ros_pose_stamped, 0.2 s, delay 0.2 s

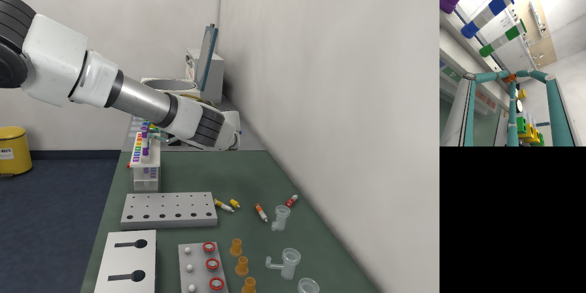R 534 -392 157, 19 96 -19, 87 -8 50, 22, tips 0 -18 198, 14 7 198, -16 9 199. Base. Camera -460 -444 541, 89 -19 -40, -18 -98 8
pose: {position: {x: 0.5343, y: -0.3917, z: 0.1575}, orientation: {x: -0.450, y: -0.628, z: -0.579, w: 0.259}}
gripper: {position: 0.0218}
thumb: {thumb_x: 0.0000, thumb_y: -0.0181, thumb_z: 0.1980}
index: {index_x: 0.0138, index_y: 0.0072, index_z: 0.1985}
middle: {middle_x: -0.0159, middle_y: 0.0087, middle_z: 0.1986}
base: {forward: 0.0000, left: 0.0000, turn_left: 0.000}

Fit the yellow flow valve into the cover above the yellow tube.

pose: {position: {x: 0.5293, y: -0.4138, z: 0.1677}, orientation: {x: -0.449, y: -0.632, z: -0.578, w: 0.256}}
gripper: {position: 0.0307}
thumb: {thumb_x: 0.0000, thumb_y: -0.0213, thumb_z: 0.1993}
index: {index_x: 0.0196, index_y: 0.0113, index_z: 0.1996}
middle: {middle_x: -0.0193, middle_y: 0.0107, middle_z: 0.1997}
base: {forward: -0.0001, left: -0.0002, turn_left: 0.000}
